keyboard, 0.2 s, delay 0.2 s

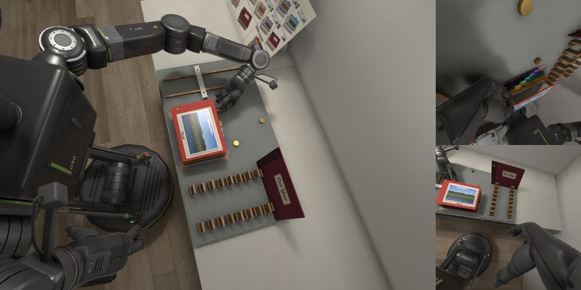R -177 489 -19, -41 88 25, 89 44 -9, 96, tips 15 -12 123, 23 106 124, 6 106 125, -10 40 66, -22 39 60. L 70 708 381, -69 -21 -70, 13 -98 17, 0, tips 15 -41 124, 23 -53 125, 6 -54 124, -10 -43 56, -22 -41 51. Base. Camera 1592, 9 94 32, 100 -9 0

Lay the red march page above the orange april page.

L> f5
